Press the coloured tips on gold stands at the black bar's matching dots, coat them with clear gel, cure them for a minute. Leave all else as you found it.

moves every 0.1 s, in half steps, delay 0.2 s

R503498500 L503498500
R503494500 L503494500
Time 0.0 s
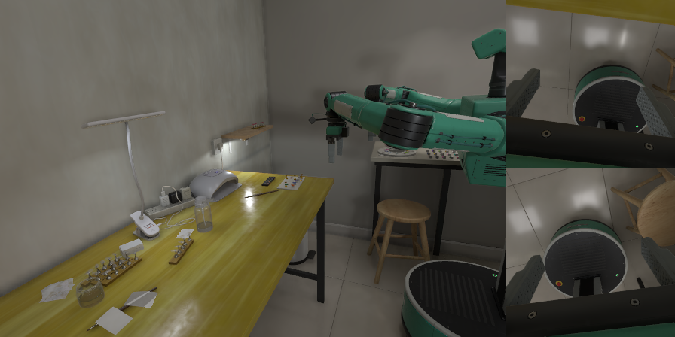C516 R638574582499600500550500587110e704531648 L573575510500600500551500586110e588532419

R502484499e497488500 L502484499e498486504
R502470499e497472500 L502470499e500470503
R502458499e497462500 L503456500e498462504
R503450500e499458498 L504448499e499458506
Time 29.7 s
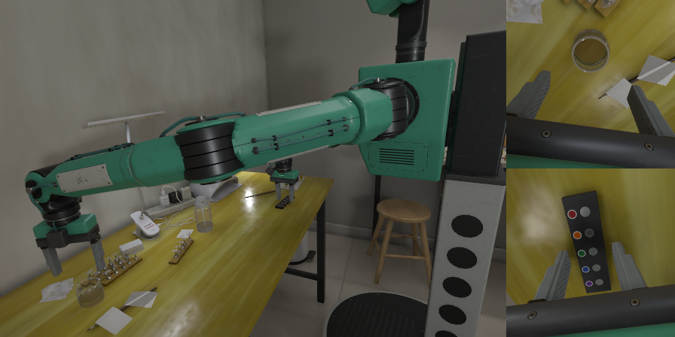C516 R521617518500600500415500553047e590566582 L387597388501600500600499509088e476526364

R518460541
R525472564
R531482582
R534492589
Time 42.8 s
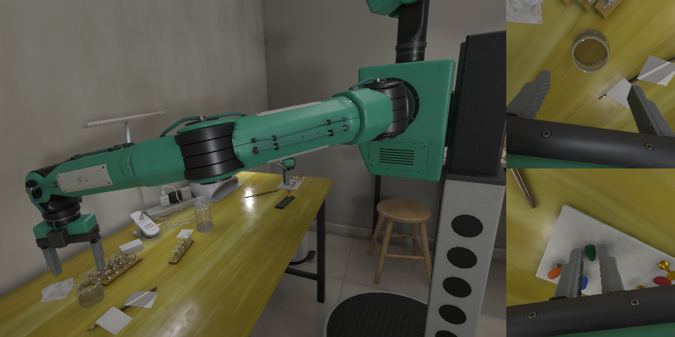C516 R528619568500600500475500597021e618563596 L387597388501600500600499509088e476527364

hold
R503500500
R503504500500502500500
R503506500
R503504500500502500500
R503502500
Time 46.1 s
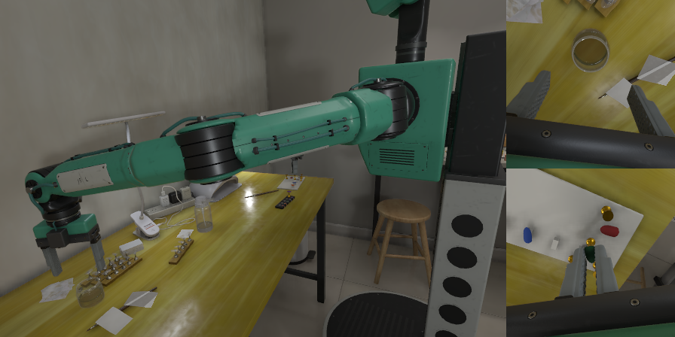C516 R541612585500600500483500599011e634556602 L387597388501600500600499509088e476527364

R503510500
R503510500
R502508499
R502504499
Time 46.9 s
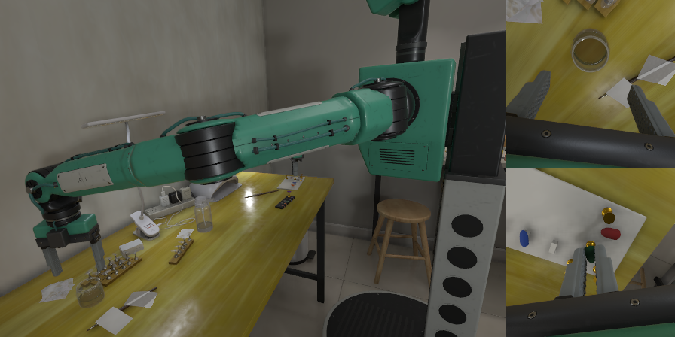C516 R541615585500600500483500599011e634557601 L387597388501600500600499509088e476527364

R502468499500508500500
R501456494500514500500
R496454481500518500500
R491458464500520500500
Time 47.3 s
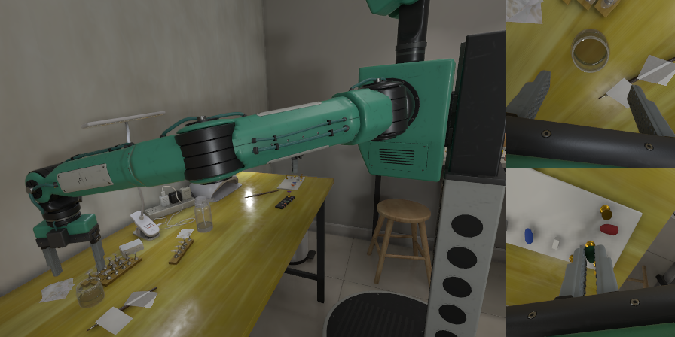C516 R541609585500600500488500599011e633555602 L387597388501600500600499509088e476527364

R483468440500522500500
R477480420500522500500
R473492408500522500500
R472498403500522500500e436522478
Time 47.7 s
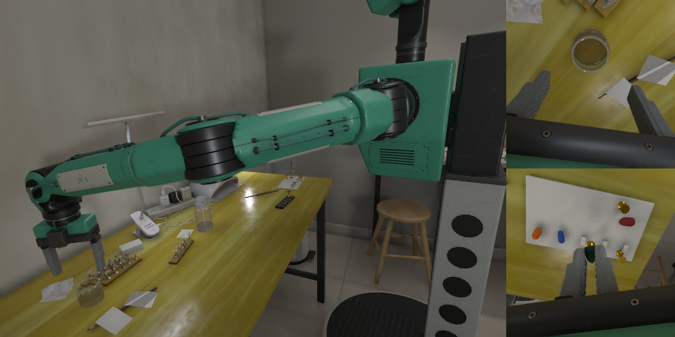C516 R538602575500600500503500600011e629555602 L387597388501600500600499509088e476527364

R472500403500520500500e434522475
R474498405500520500500e433524470
R474500402498522501500e430528463
R472500403498522501500e428522461
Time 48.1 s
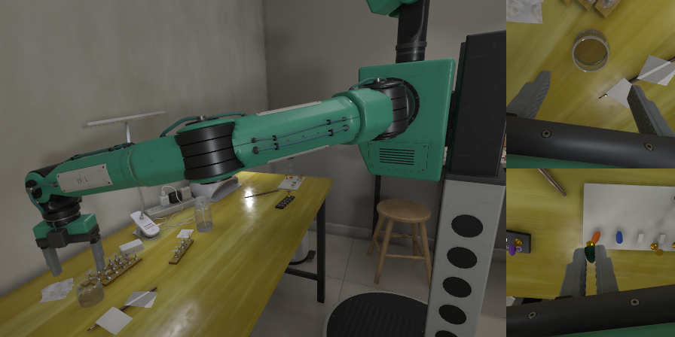C516 R531602551500600501521499598011e612561595 L387597388501600500600499509088e476527364

R472500403498520501500e425500466
R472500406500520500500e426498465
R476508415500522500500e436512458
R482518429500520500500
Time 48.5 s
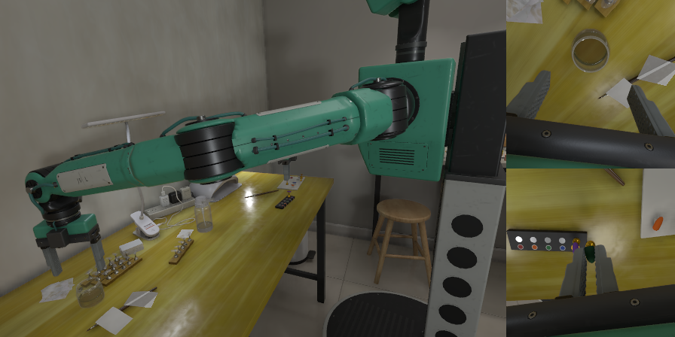C516 R524602529500600500537500593011e596563587 L387597388501600500600499509088e476526364

R488528454498516501500
R495532474498514501500
R500530490500512500500
R500522497500508500500
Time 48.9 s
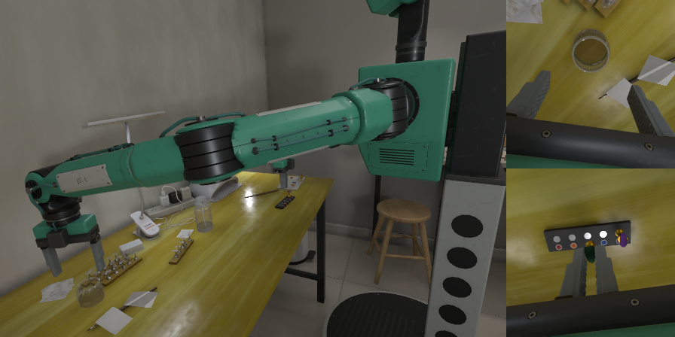C516 R521608518500600500549500587011e589569580 L387597388501600500600499509088e476526364

hold
R503502500
hold
hold
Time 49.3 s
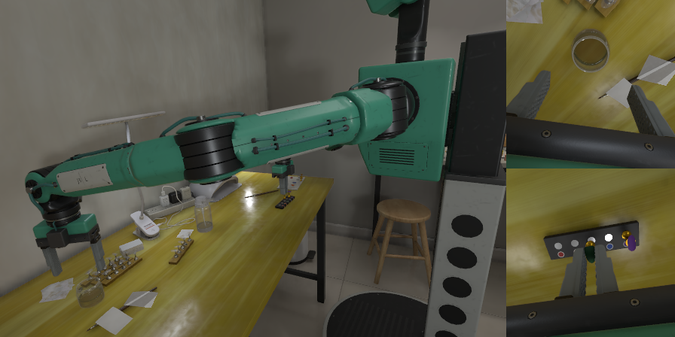C516 R521611517500600500552500585011e590570579 L387597388501600500600499509088e476526364

R504500502
R504504502
R504506502
R503506500
R501504502
R501502502
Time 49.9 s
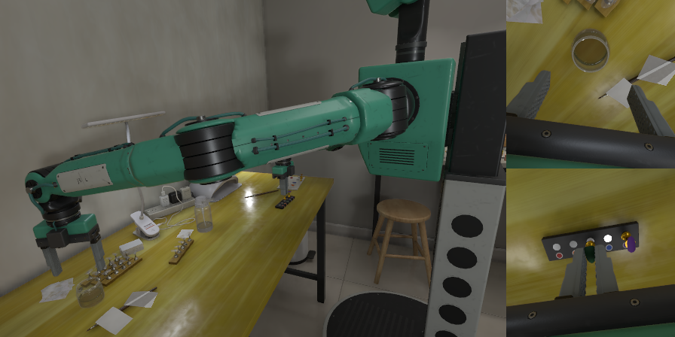C516 R521613518500600500552500585011e590571579 L387597388501600500600499509088e476526364

R503500500
hold
hold
hold
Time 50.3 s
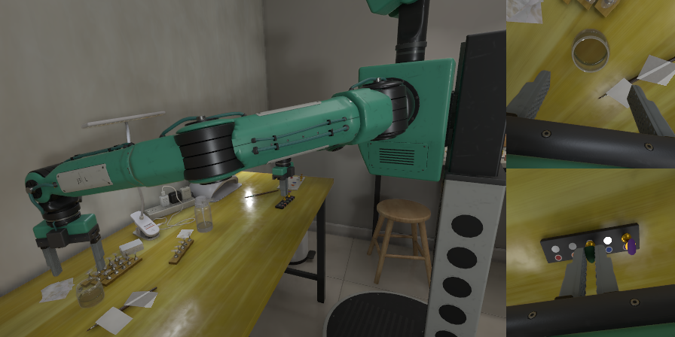C516 R521613518500600500552500585011e591571579 L387597388501600500600499509088e476526364

R503498500500500500507
hold
hold
hold
hold
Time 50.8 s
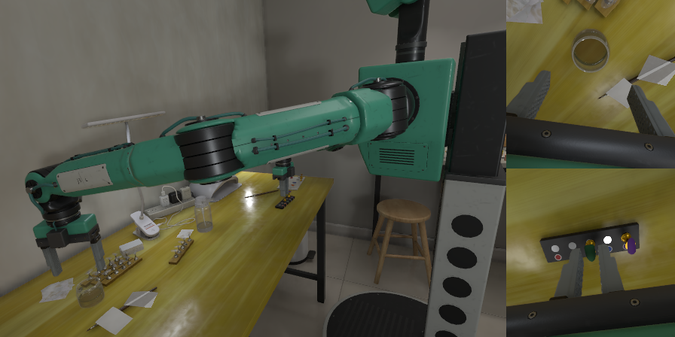C516 R521613518500600500552500585018e591571579 L387597388501600500600499509088e476526364

hold
R502488506
R505476516500498503518
R510472537500494503500
R516472558500492500500
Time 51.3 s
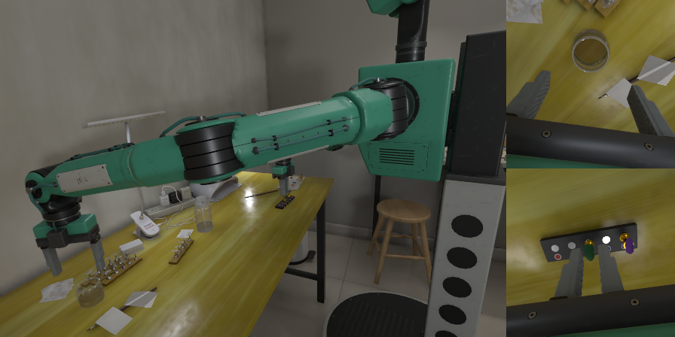C516 R521612519500600500552500585018e591571579 L387597388501600500600499509088e476526364

R522480579500490500500
R524492592500490500500
R525498596500490500500e560472543
R524498599500488500500
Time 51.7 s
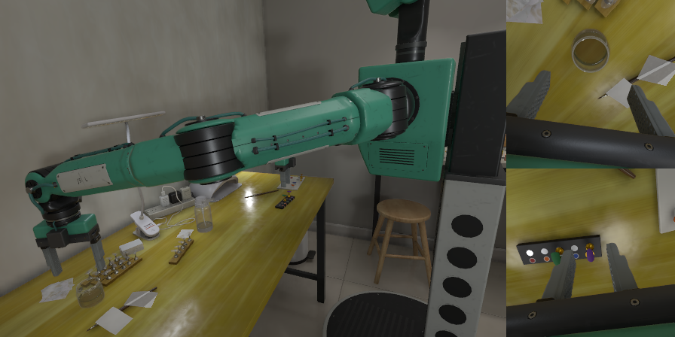C516 R525607536499600500545500589036e601565589 L387597388501600500600499509088e476526364

R527500600500488500500
R527500600500490500500
R526500598500490500500
R524500599500490500500
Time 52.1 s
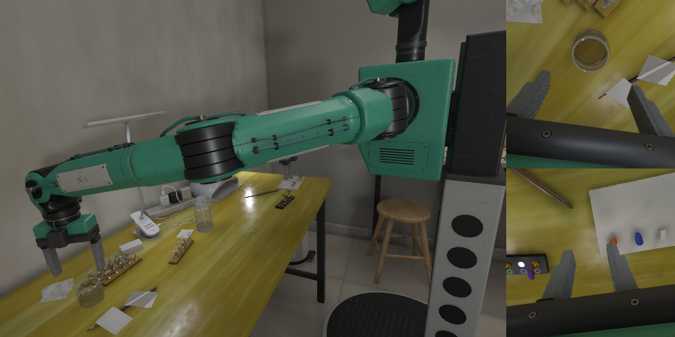C516 R530607558500600500537500593036e615559597 L387597388501600500600499509088e476526364

R524500599500488500500
R524502595501488502500
R524510585501490502500
R520520570500490500500e523488508
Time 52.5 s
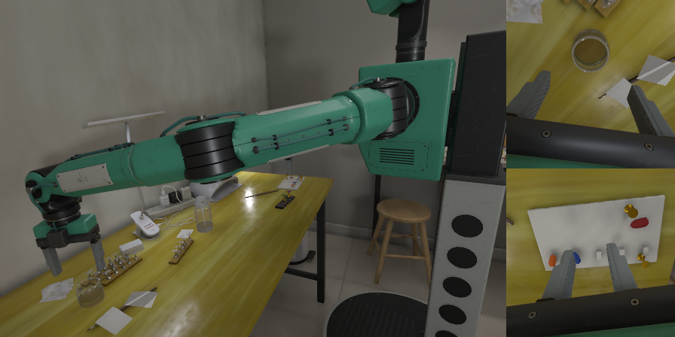C516 R535608580499600500529500596036e627555601 L387597388501600500600499509088e476526364

R513524548502492499500
R508520527500494500500
R506512511500496500500
hold
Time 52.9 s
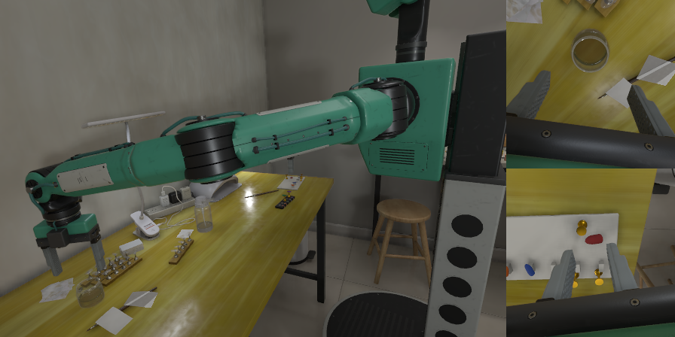C516 R537612590500600500523500597036e630553602 L387597388501600500600499509088e476527364

hold
R502498499
R502500499500500500497
R502506499501500502497
R502514499
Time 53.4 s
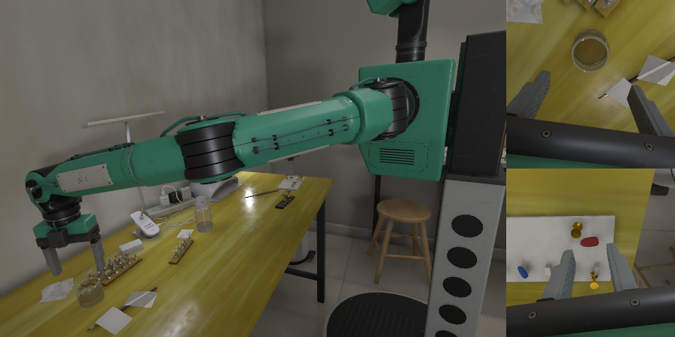C516 R538613591500600500522500598036e631554602 L387597388501600500600499509088e476527364

R502520499500502500500
R500526500
R500524500
R503516500
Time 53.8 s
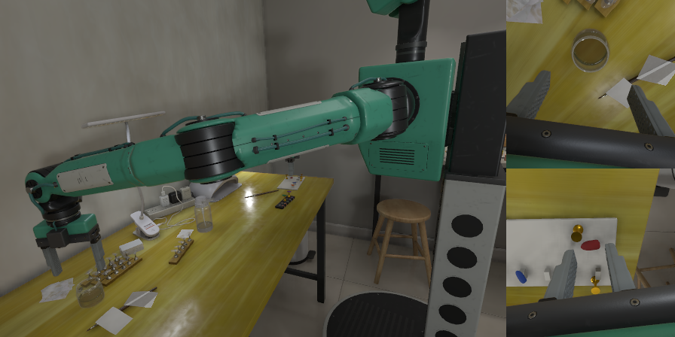C516 R537617591500600500523500597033e631556601 L387597388501600500600499509088e476527364

R503508500
R503504500
hold
hold
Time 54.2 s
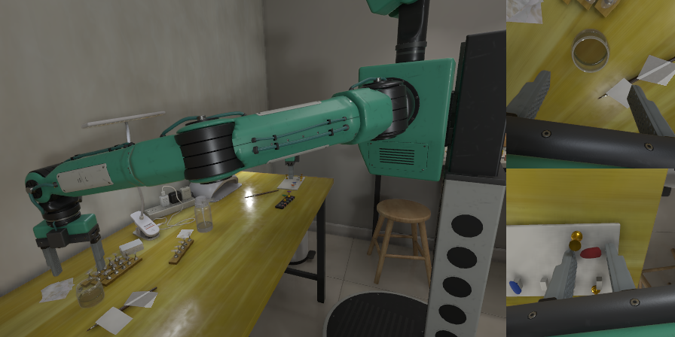C516 R537620591500600500523500597033e631557601 L387597388501600500600499509088e476527364

R502498499500500500467
hold
hold
hold
